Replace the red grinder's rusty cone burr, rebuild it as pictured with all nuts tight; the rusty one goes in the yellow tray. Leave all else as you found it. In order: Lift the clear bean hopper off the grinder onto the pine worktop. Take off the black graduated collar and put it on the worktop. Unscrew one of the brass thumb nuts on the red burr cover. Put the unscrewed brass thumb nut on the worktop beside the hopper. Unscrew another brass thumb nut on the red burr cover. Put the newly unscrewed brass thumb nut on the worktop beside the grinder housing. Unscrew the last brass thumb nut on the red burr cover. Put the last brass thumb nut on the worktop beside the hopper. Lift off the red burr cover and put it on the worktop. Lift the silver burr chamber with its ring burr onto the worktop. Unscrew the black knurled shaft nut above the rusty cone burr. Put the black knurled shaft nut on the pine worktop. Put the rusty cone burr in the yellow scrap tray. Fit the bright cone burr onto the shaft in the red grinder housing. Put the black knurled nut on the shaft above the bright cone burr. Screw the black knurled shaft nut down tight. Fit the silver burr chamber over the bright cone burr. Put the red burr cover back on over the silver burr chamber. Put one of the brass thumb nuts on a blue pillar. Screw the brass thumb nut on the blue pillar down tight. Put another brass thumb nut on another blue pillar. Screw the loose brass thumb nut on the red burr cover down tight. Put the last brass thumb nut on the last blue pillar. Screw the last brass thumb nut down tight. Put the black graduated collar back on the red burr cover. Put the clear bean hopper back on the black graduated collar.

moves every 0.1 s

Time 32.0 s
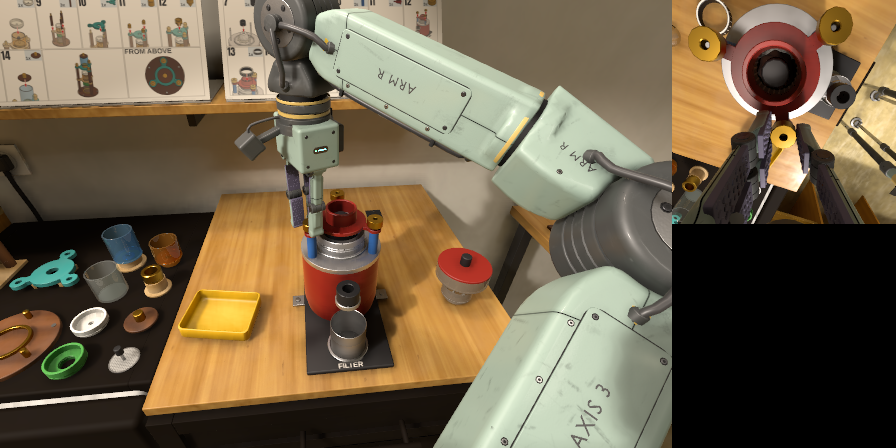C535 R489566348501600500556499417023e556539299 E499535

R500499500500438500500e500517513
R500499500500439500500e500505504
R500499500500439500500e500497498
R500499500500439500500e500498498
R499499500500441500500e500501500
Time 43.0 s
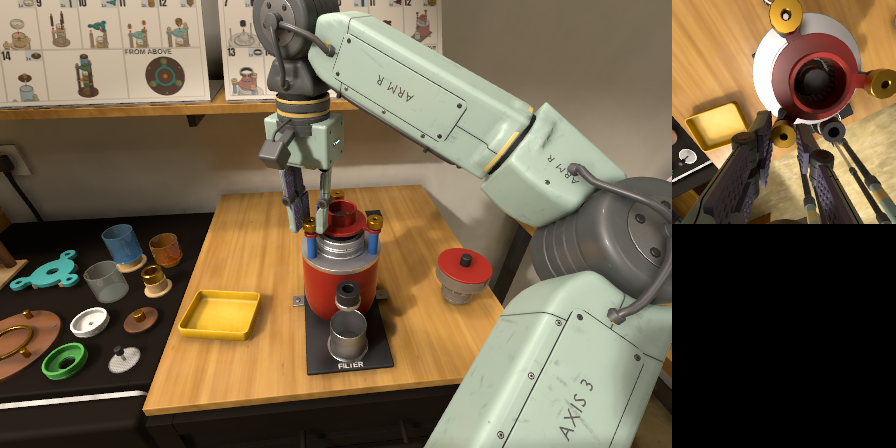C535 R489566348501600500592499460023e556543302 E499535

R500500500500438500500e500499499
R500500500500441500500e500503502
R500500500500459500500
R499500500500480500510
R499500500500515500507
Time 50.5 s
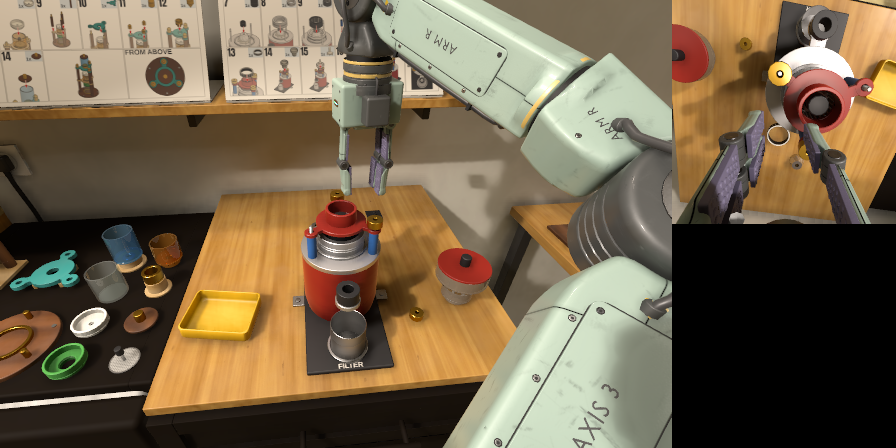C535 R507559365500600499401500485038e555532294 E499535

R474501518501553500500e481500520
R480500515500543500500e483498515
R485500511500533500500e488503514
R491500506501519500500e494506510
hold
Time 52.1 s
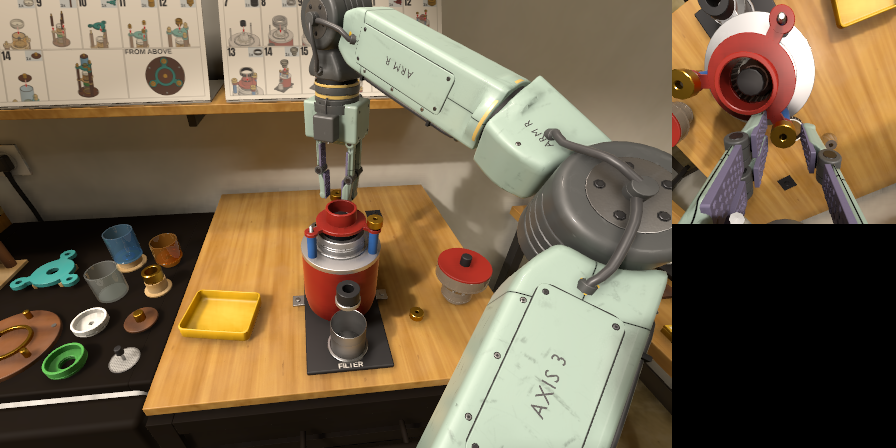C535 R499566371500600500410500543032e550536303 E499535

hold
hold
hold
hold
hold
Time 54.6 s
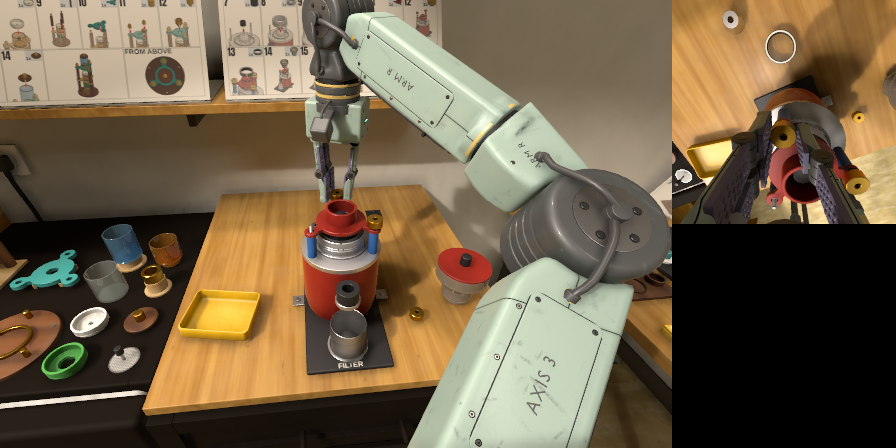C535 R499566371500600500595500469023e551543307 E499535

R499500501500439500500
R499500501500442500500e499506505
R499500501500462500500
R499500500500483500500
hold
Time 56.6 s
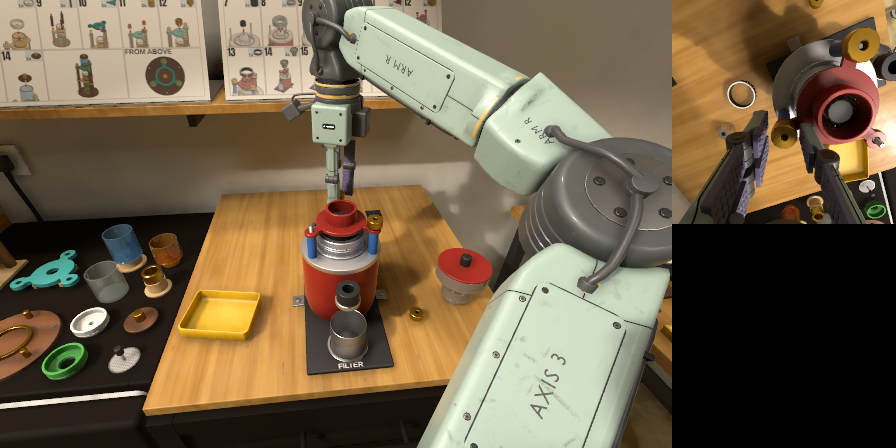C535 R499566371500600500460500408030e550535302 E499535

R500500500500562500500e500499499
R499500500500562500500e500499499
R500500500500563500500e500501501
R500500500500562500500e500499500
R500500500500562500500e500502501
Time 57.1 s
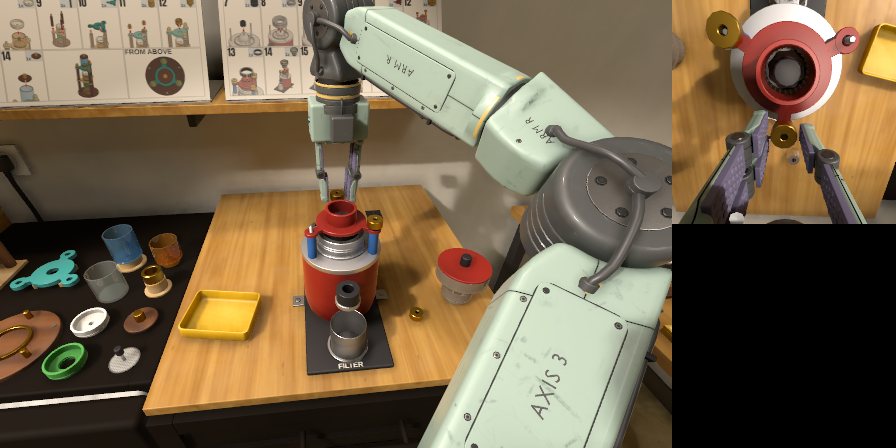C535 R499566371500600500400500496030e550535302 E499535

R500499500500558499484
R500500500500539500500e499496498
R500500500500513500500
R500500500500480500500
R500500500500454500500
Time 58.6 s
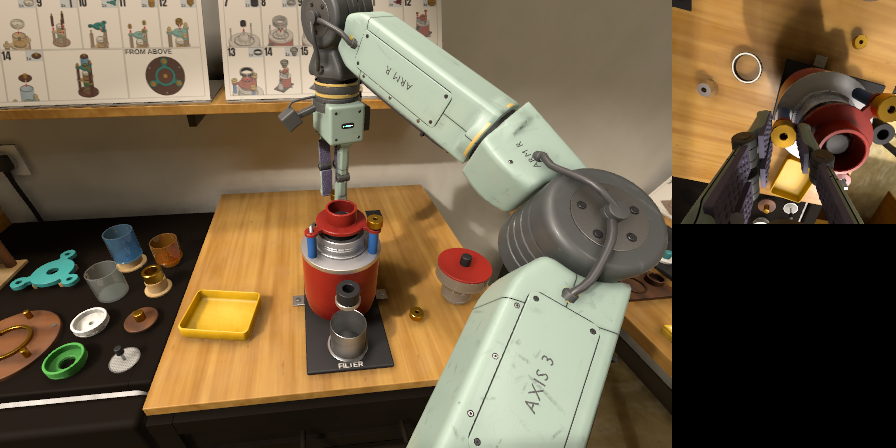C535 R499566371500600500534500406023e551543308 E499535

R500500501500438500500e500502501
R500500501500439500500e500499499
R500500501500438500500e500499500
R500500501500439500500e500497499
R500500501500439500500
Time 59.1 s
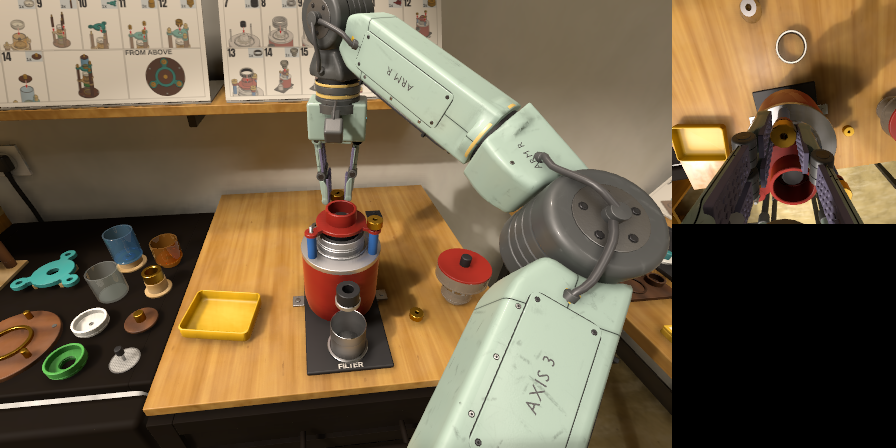C535 R499566371500600500600500502023e551544307 E499535

R500500501500443500500
R499500501500462500500
R499500501500487500510
R499500501500520500507e500492495
R499500501500547500500
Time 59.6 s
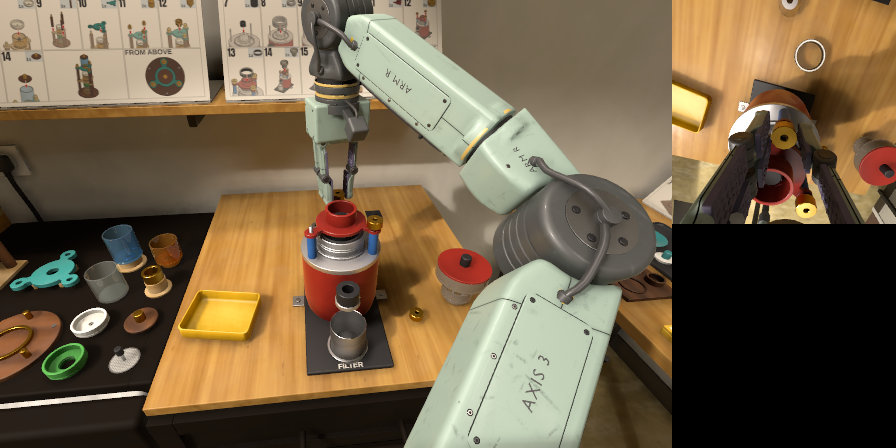C535 R499566371500600500597500525029e551545309 E499535

R500500500500560500500
R501500500500561500500
R501500500500562500500
R500500500500561500500
R500500500500561500500
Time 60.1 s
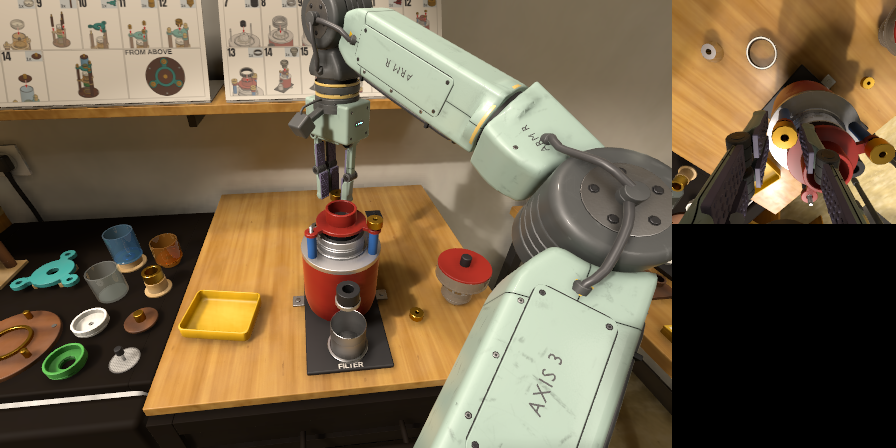C535 R499566371500600500564500423030e550537304 E499535

R500500500500562500500e499491494
R500499499501561500500e499494496
R500500500501561500500e500499499
R500500500500561500500e500501501
R500500500500561501500e500501501
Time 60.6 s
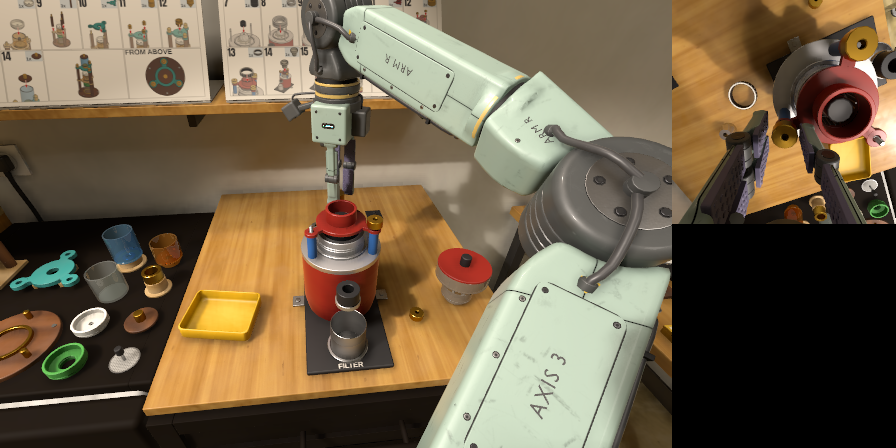C535 R499566371500600500459500409030e550535302 E499535

R500500500500560500500e500499499
R500500500500562500500e500498499
R499500500500562500500e500501501
R500500500500561500500e500500500
R500500500500562500500e500502501
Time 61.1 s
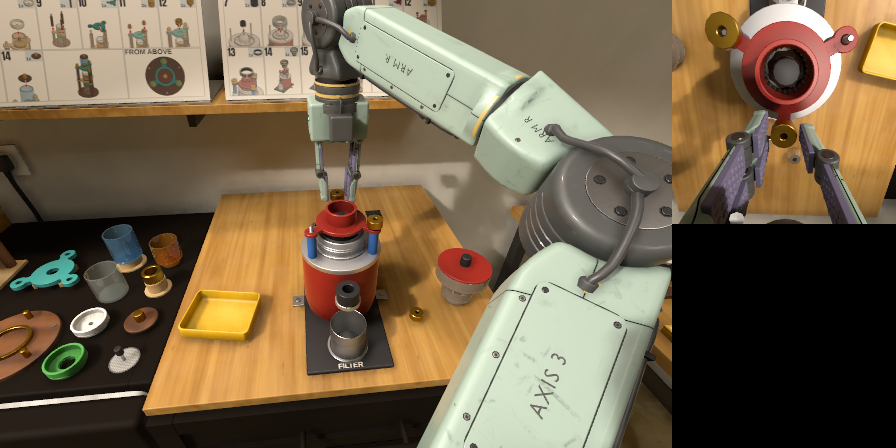C535 R499566371500600500400500497030e550535302 E499535

R500500500500557500484
R500500500500539500500
R500499500500517500500e500498499
R500500500
hold
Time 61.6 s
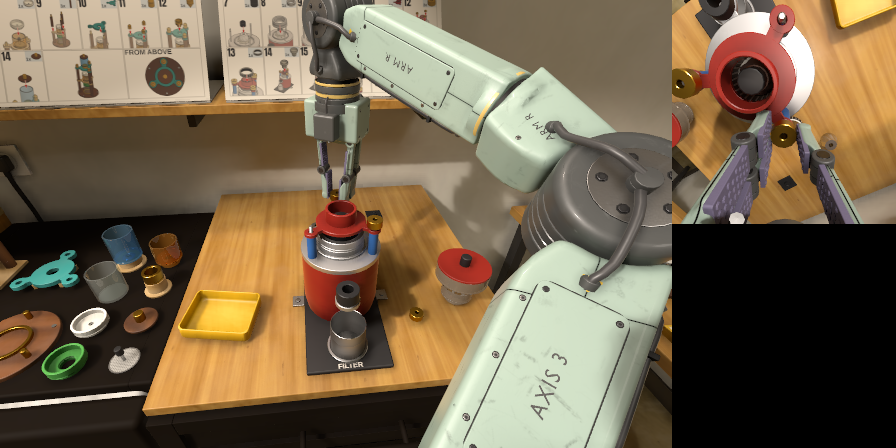C535 R499566371500600500410500543023e550534302 E499535

hold
R500500500500500500500
hold
hold
R500500500500475500500
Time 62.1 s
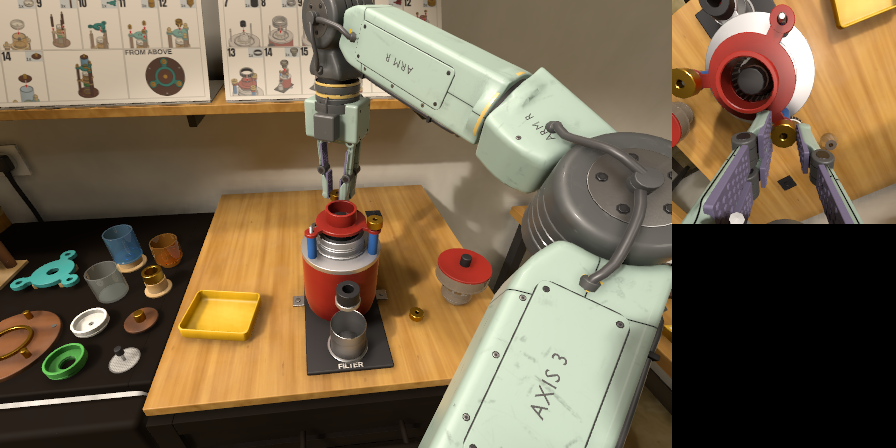C535 R499566371500600500410500543023e550534302 E499535

R500500500500450500500
R500500500500440500500
R500500500500440500500
R500500500500439500500
R500500500500438500500
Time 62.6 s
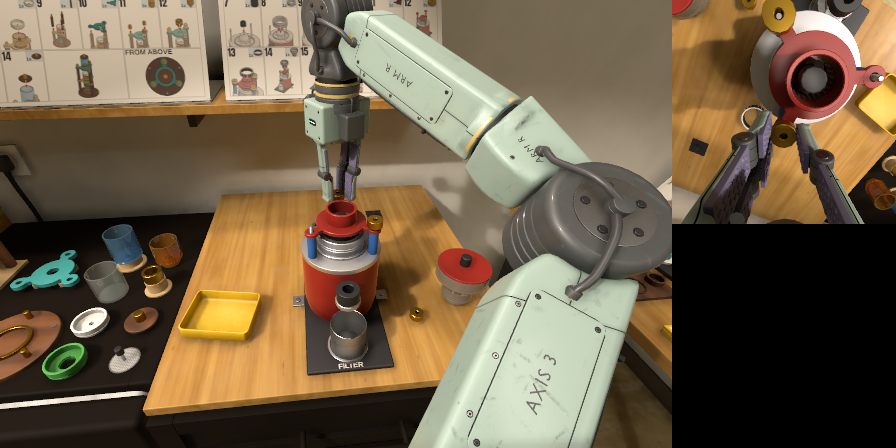C535 R499566371500600500423500437023e551542307 E499535

R500500500500439500500e500506503
R500500500500438500500e500502501
R500500500500439500500e500498498
R500500501500439500500e500500500
R500500501500438500500e500500500
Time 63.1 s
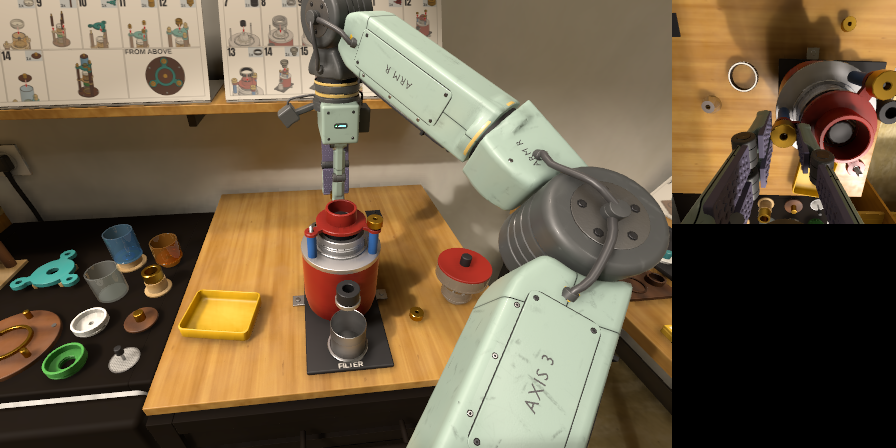C535 R499566371500600500512500401023e551543307 E499535

R500500501500438500500e500500500
R500500501500439500500e500502501
R500500501500439500500e500499500
R500500501500438500500
R500500501500439500500e499499500
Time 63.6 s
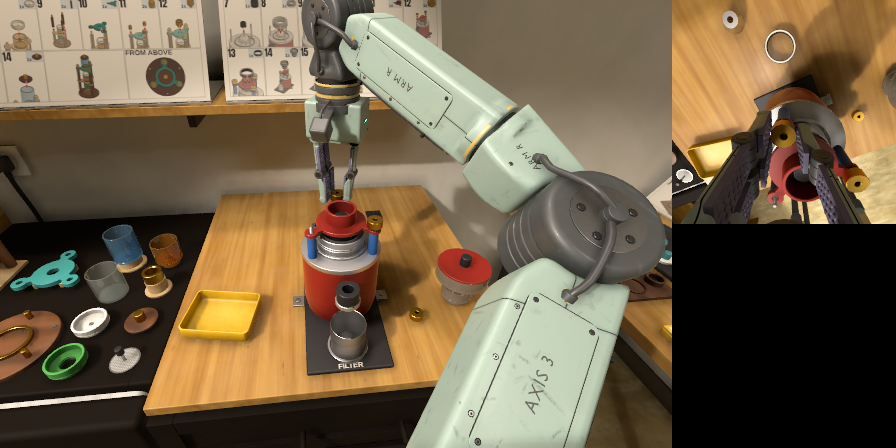C535 R499566371500600500595500468023e551544308 E499535

R500500501500438500500e499500500
R500500501500443500500
R499500501500462500500
R499500501500488500510
R499500501500520500507
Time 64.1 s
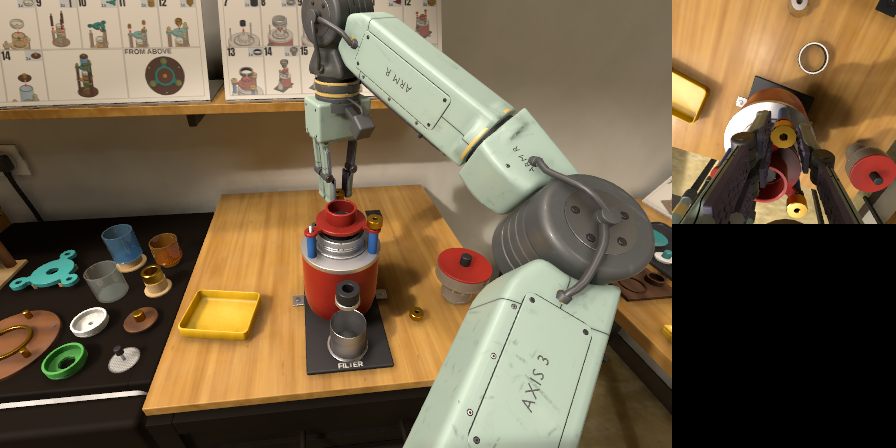C535 R499566371500600500591500541026e551546309 E499535

R500500500500547500500
R501500500500559500500
R500500500500560500500e500483489
R500500500500562500500
R500499499500561500500
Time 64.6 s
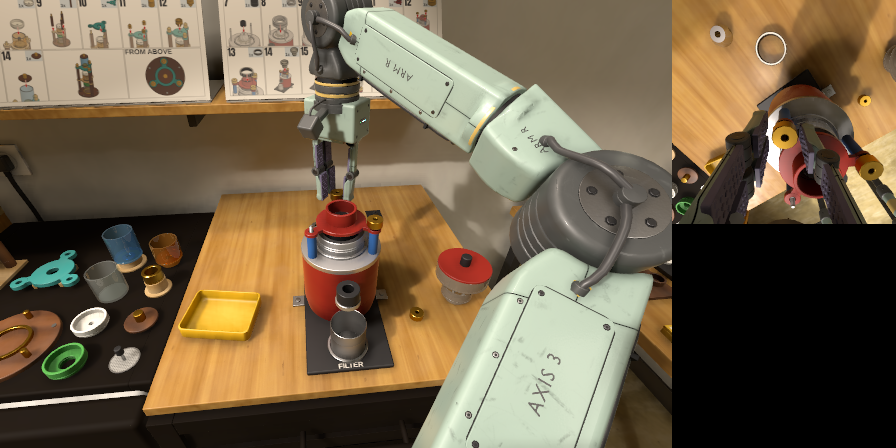C535 R499566371500600500586500449030e550538305 E499535

R500500500500561500500
R500500500500562500500e499493496
R500500500500562500500e501500499
R500500500501561500500e501501500
R500500500500560500500e500499499
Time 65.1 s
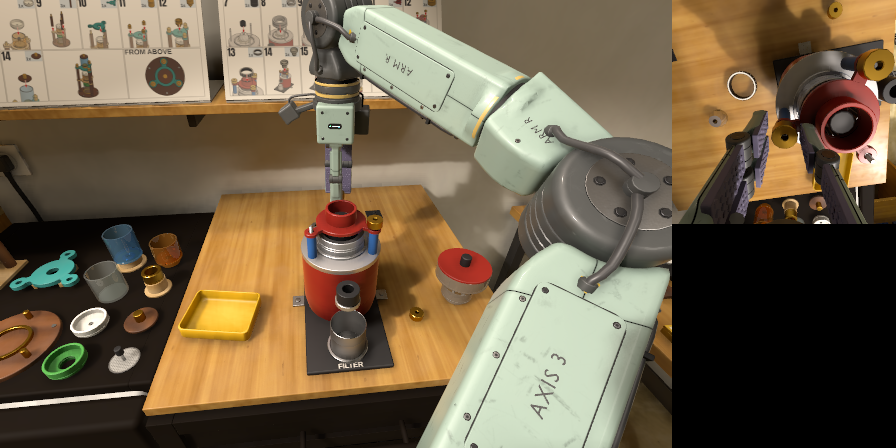C535 R499566371500600500491500400030e550535302 E499535

R500499500500561500500e499498499
R500500500500561500500e500502501
R500500500500561500500e500500500
R500500500500561500500e501502501
R500500500500561500500
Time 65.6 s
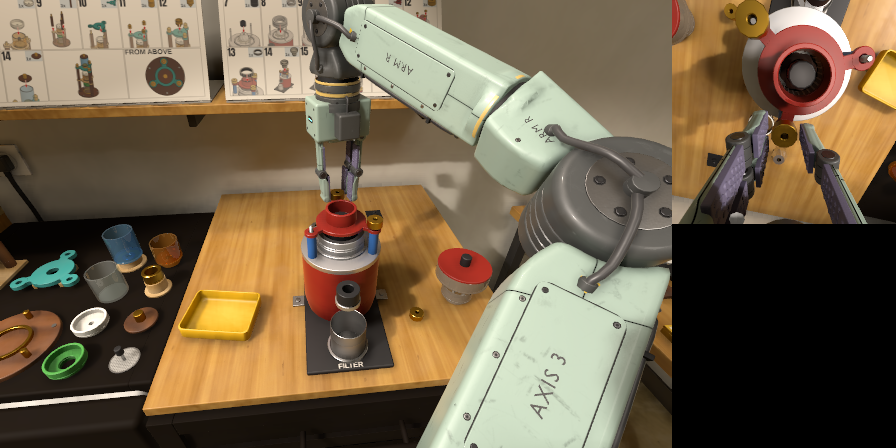C535 R499566371500600500403500474030e550535302 E499535

R500501500500562500500e500500500
R500500500500559500484
R500500500500537500500e499497498
R500499500500513500500
R500500500500480500500
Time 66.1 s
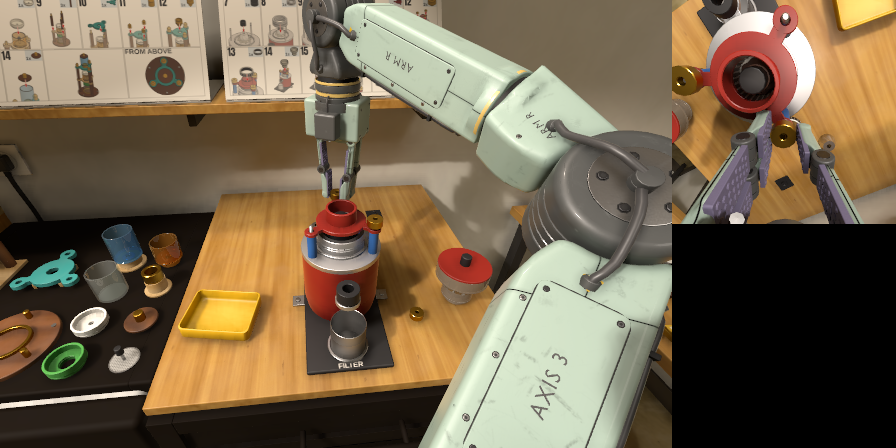C535 R499566371500600500407500537023e550533301 E499535

R500500500500453500500
R500500500500441500500
R500500500500440500500
R500500500500439500500
R500500500500439500500
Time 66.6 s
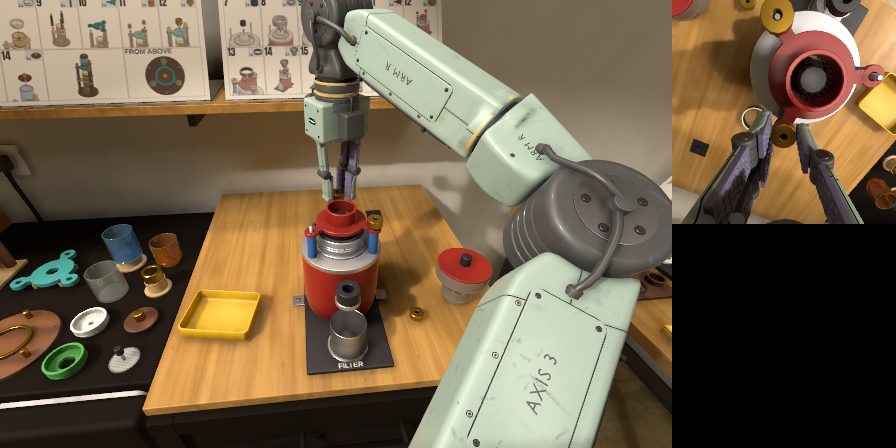C535 R499566371500600500423500436023e551541306 E499535

R500500500500438500500e501507504
R500500501500440500500e500502501
R500500501500439500500e500501500
R500500501500438500500e500500500
R500500501500438500500
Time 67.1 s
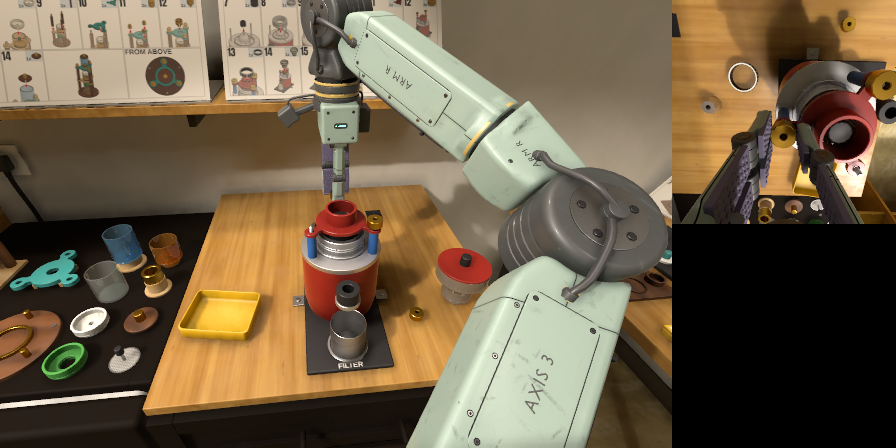C535 R499566371500600500524500403023e551543308 E499535

R500500501500438500500e500499499
R500500501500439500500e500498499
R500500501500438500500e500496498
R500499501500438500500
R500499501500439500500e499498499
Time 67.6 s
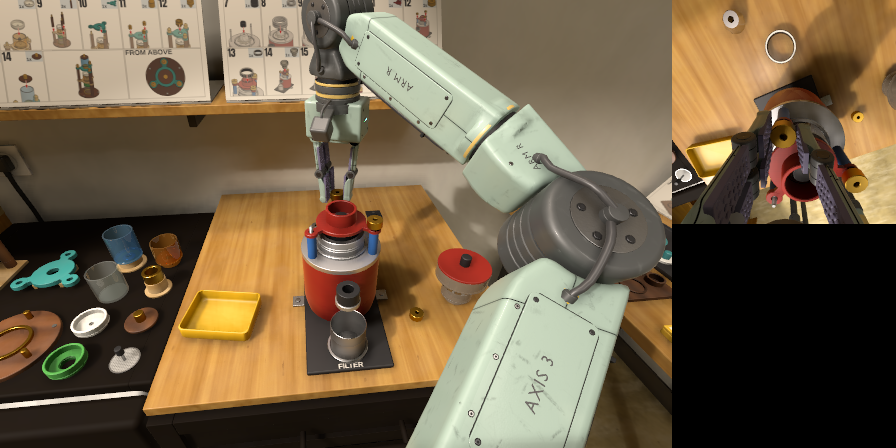C535 R499566371500600500598500480023e551544308 E499535

R499499501500440500500e499499500
R499499501500443500500
R499499501500461500500
R499500501500483500500
hold
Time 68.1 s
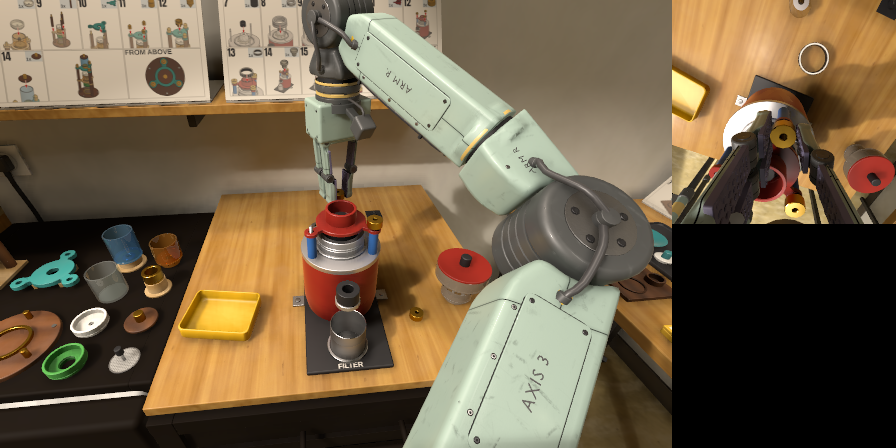C535 R499566371500600500588500547023e551546309 E499535

hold
hold
R499500501500525500510
R499500501500550500507
R499500500500562500500e500482489
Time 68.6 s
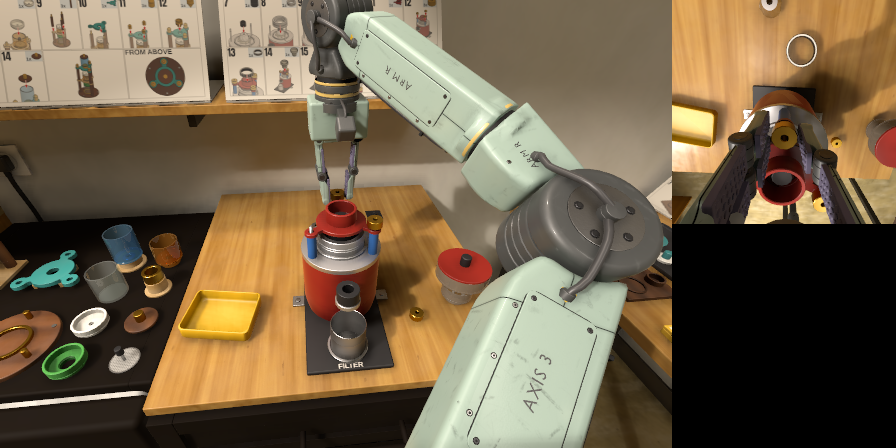C535 R499566371500600500600500503030e551544308 E499535

R500500500500561500500
R501499500500562500500
R501500500500562500500
R500500500500562500500
R500500500501562500500e499493495
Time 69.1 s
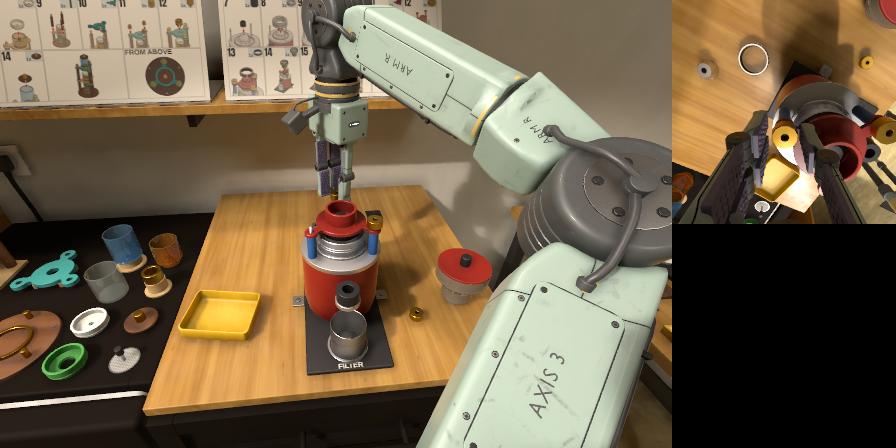C535 R499566371500600500546500411030e550535303 E499535

R500499500501561500500e500500499
R500500500500561500500e500501500
R500500500500561500500e500501501
R500500499500561500500e500499500
R500500500500561500500e500500500
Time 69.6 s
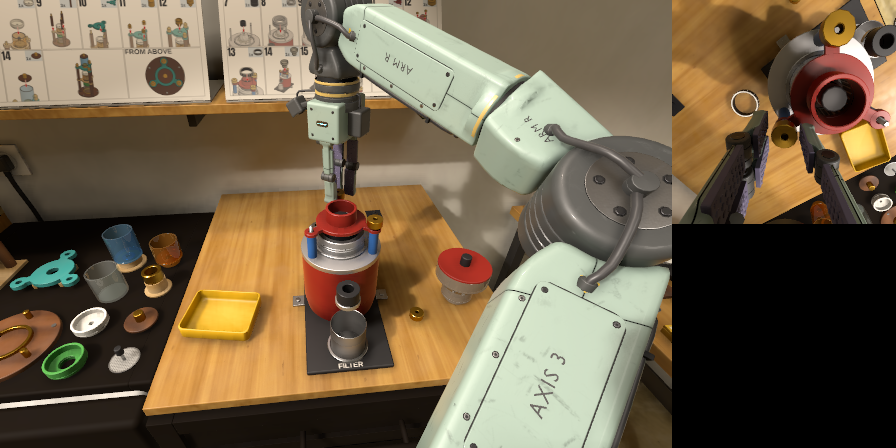C535 R499566371500600500440500420030e550535302 E499535

R500500500500562500500e500498499
R499500500500561500500e501502501
R500500500500562500500
R500500500500562500500e500500499
R500499500500558500484
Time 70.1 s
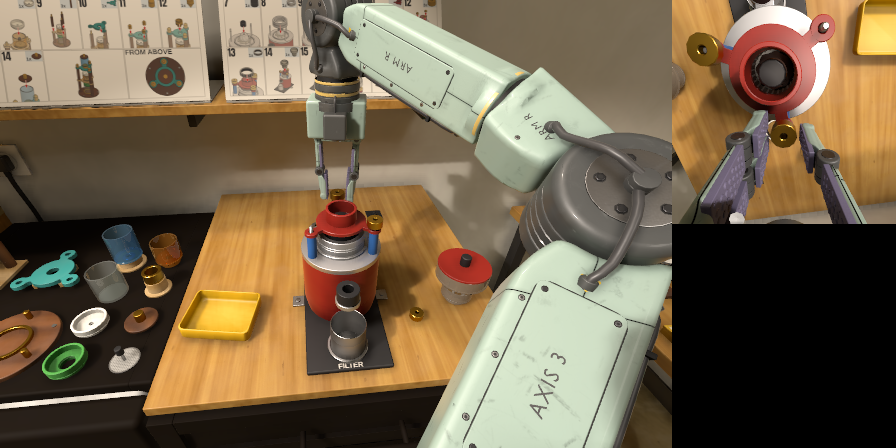C535 R499566371500600500402500519030e550534302 E499535

R500501500500538500500e501501500
R501500500500513500500
R500500500500480500500
R500500500500453500500
R500500500500440500500
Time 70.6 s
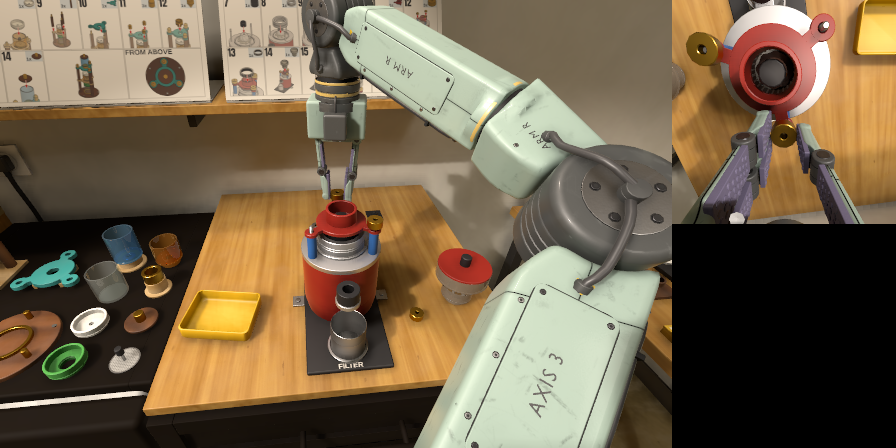C535 R499566371500600500400500498023e550537304 E499535

R500500500500439500500
R500500500500438500500
R500500500500439500500
R500500500500438500500e500506503
R500500500500439500500e500499499
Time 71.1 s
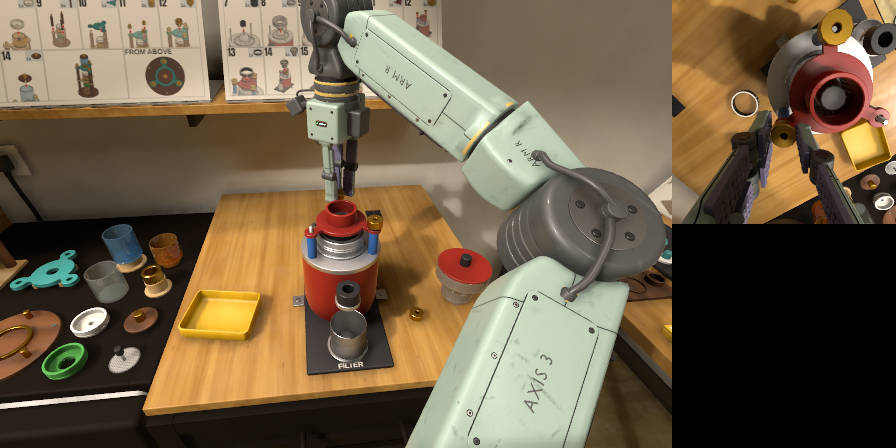C535 R499565371500600500458500409023e551543308 E499535

R500500500500439500500
R500500501500438500500e500499499
R500500501500439500500
R500500501500438500500e500497498
R500500501500439500500
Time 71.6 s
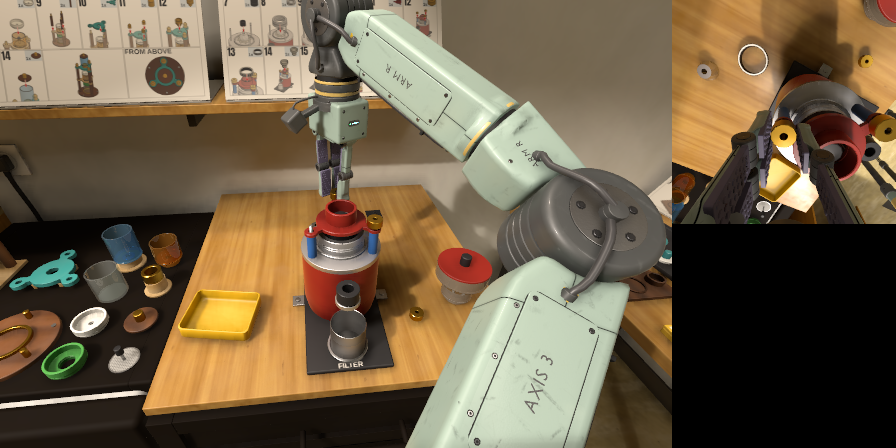C535 R499565371500600500554500416023e551544308 E499535

R500500501500438500500e500496498
R500500501500438500500e500498499
R500500501500439500500e500501501
R500500501500438500500e499500501
R500500501500443500500
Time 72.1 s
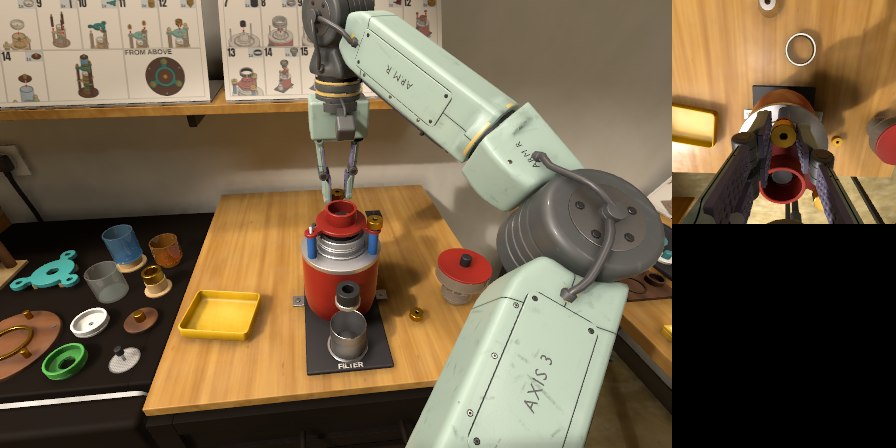C535 R499566371500600500597500524023e551544308 E499535

R500500500501461500500
R500500500500483500500
R500497500
R499495500
hold
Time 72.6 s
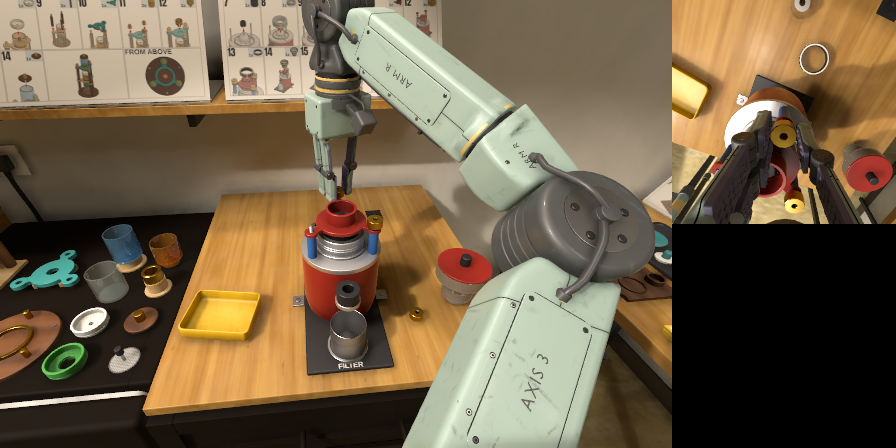C535 R499564371500600500588500547023e550545309 E499535

R500499500
hold
hold
R499492500e497490497
R497485500500503500500e493483495
R488486500501514500500
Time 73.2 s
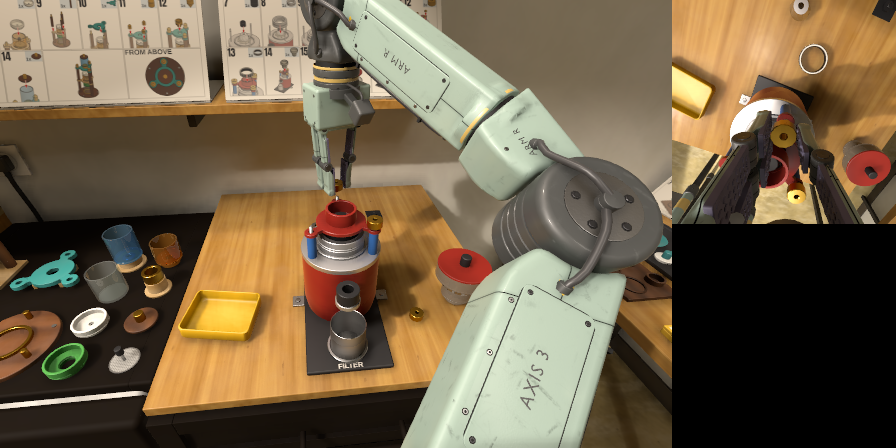C535 R498560371500600500590500543023e549541308 E499535

R478495500501526500500
R469502501500539500500
R464507501500548500500
R465512500500552500500
R468517500500554500500e487496506
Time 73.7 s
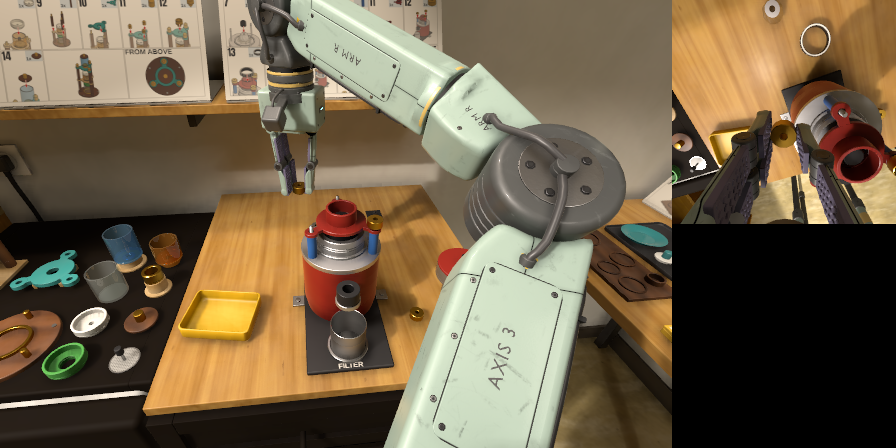C535 R482564371501600500594499466023e540535310 E499535

R472522500500554501500e491503507
R476527500500554501500e495510510
R481531500500553501500e498512509
R485534500501553500500e500511507
R489539500500553500500e504517508
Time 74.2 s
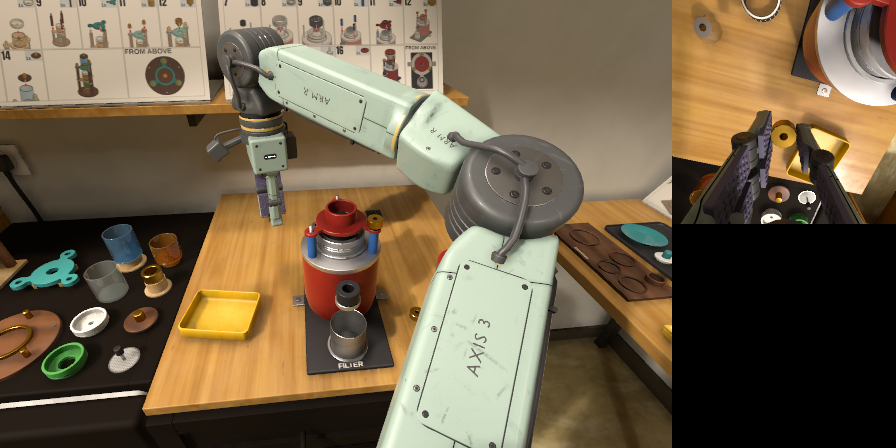C535 R471580371501600500524500403023e537539314 E499535

R492544500500554501500e506517507
R496548500500553500500e509523507
R499550500500552500500e509523506
R500549500500549500500
R500542500500540500500
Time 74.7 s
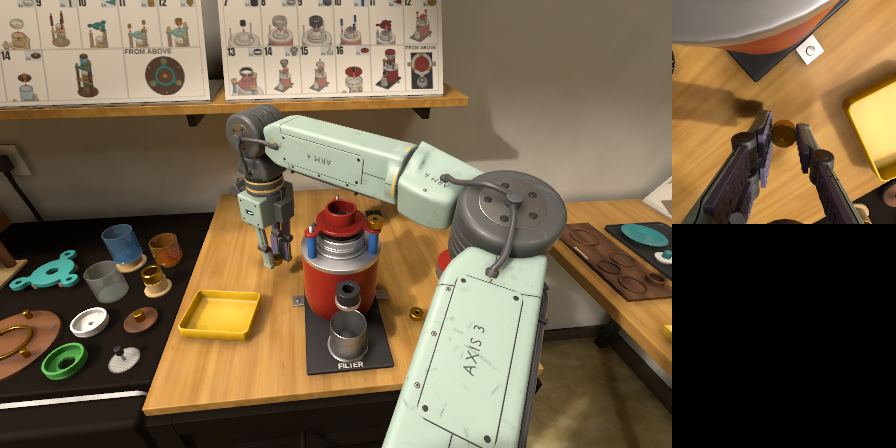C535 R469605371501600499437500422023e541549318 E499535

R500531499501525500500
R500518500501510500500
R501509500
R500502500500500501511
hold
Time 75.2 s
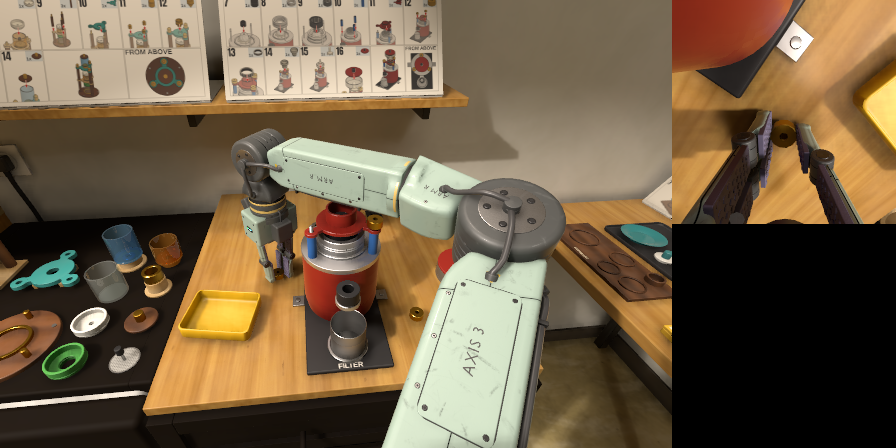C535 R469612371500600500426500433023e542551318 E499535

hold
hold
hold
hold
hold
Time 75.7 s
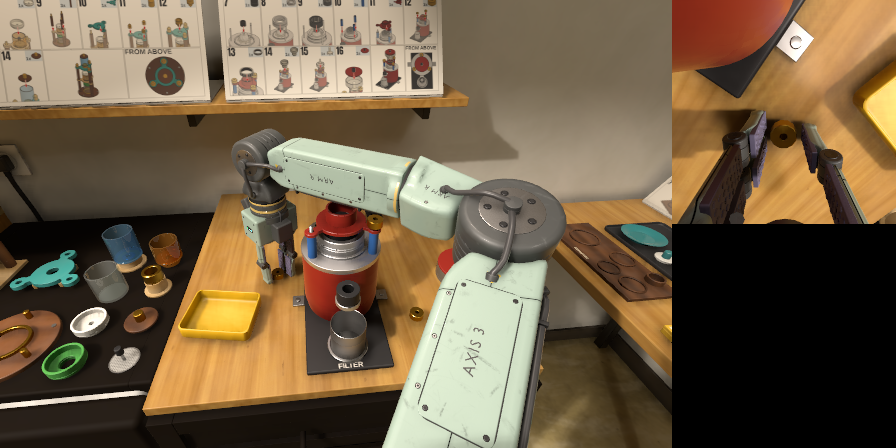C535 R469612371500600500426500433034e542551318 E499535

hold
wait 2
R500490500500501500500
R500478500500505500504e497493499
R500463500500518500500e496493500
R500453500500533499500e493485497
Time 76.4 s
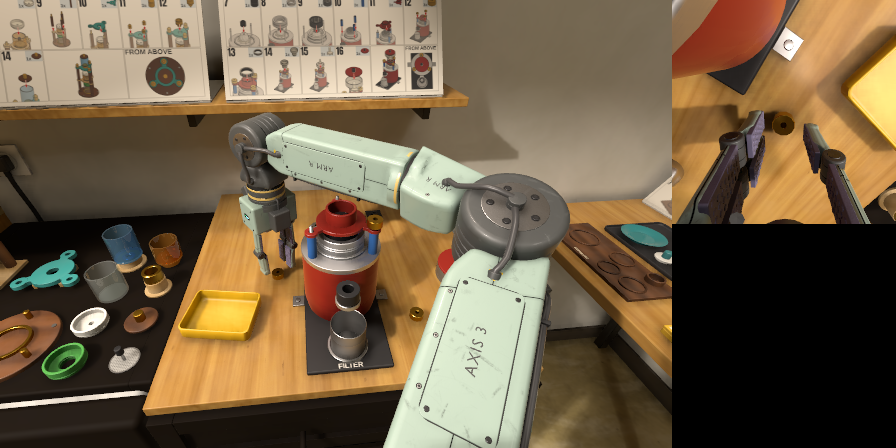C535 R469604371500600500419500442038e542549317 E499535

R501445500500543500500e492480495
R503441498500548500500e492477493
R510445496499551500500e495476489
R515450493499553500500e499479488
R522456491500555500500e506482484
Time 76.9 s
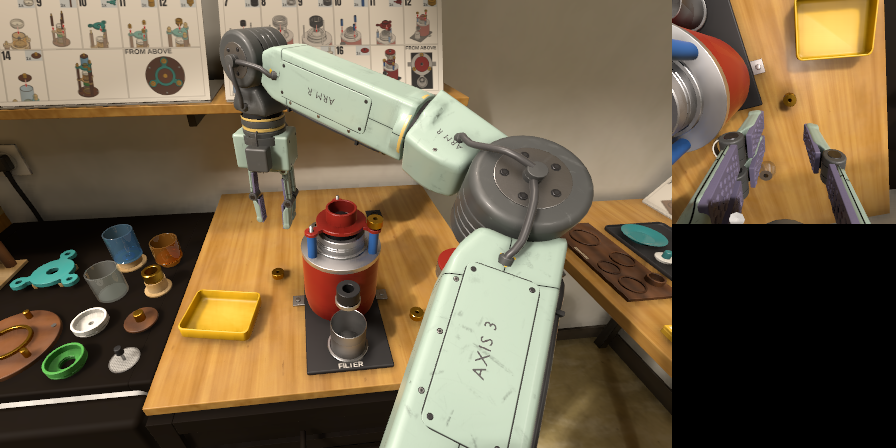C535 R473575369499600500403499525038e539538313 E499535

R527462488500555499500e512486483
R533471485499555500500e518488479
R538478483499555500500e523493477
R544485481499555500500e528495472
R549490479499554499500e532499469
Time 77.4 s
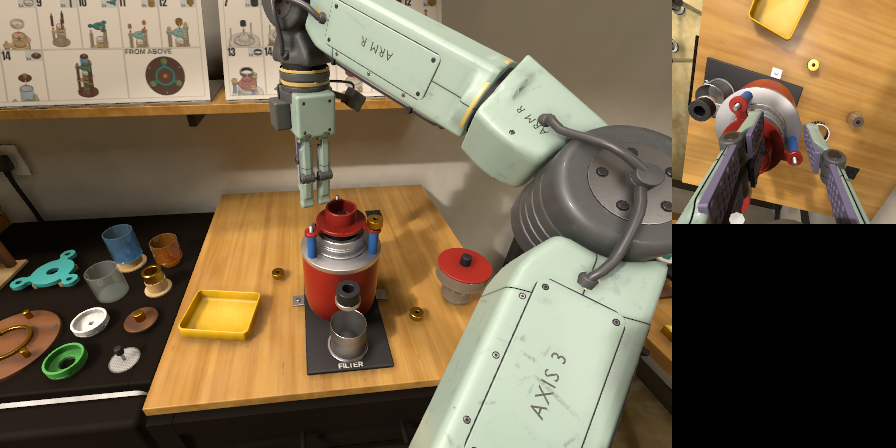C535 R488560362499600500461499592038e550532300 E499535

R550495478500551499500e531498464
R549499479500548500500
R538500483499537500500
R525500489499525500500
R511501495499512500500
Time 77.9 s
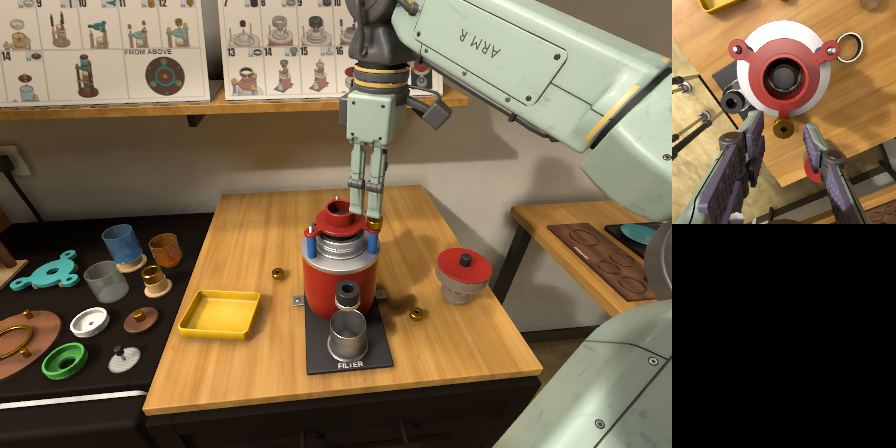C535 R512558352499600501544500590038e562530283 E499535

hold
R500500500
hold
R500501500500500499494
R500508500
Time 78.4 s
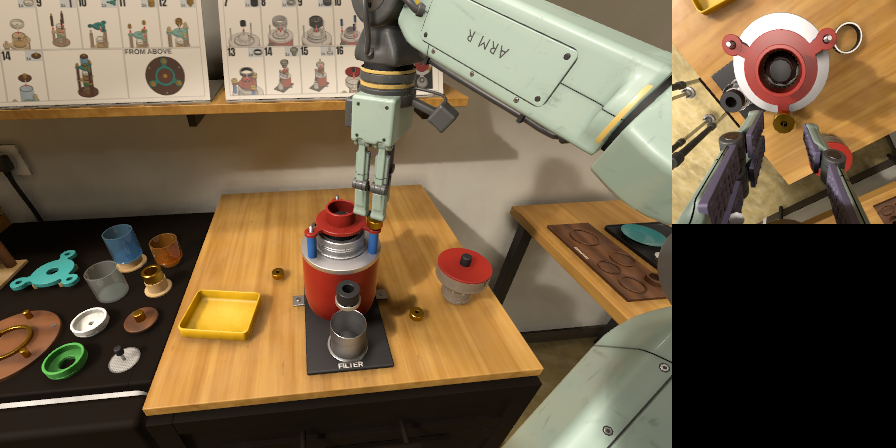C535 R513559351500600500547500588038e562529282 E499535

R500515500
R501519500
R501517500
R500510500
hold
